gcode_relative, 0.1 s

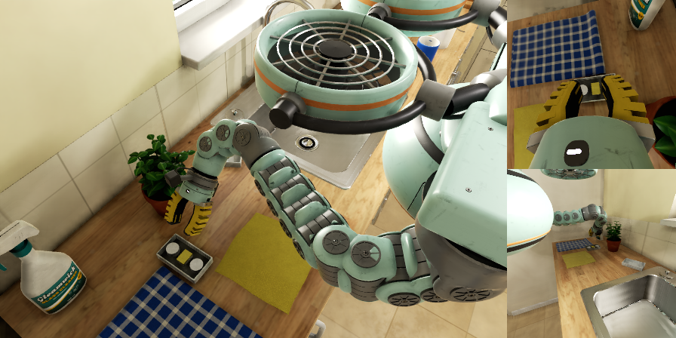R 329 -461 1047, 71 0 -70, -1 -100 -1, 31. Camera 600 -97 1725, -55 -36 -76, -56 83 1

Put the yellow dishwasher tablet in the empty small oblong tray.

G91 G1 X-0.2 Y-0.3 Z-7.8 A0.0 B0.0 C0.0 S29.1
